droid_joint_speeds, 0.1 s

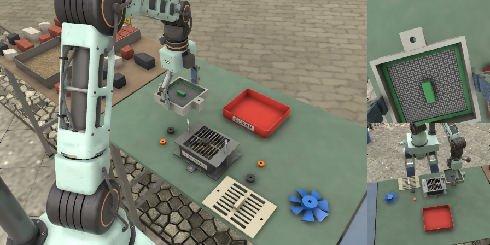R joints -27 26 -7 95 4 60 108, 498 181 162, -1 -1 -100, 100 1 -1, 123. Torso joints 326. Base. Camera -88 -404 812, 52 52 -68, 67 -74 -6

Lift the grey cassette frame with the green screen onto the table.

[-0.27, 0.47, 0.06, -0.44, 0.02, -0.03, 0.34, 0.17, 0.000, 0.000, 0.000, 0.00]
